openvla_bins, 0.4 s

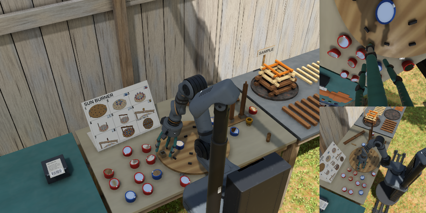R 27 234 1840, -22 78 59, 95 3 30, 72. Base. Camera 1409, -4 -79 -62

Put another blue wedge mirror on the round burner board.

84 170 83 134 116 98 138 128 128 128
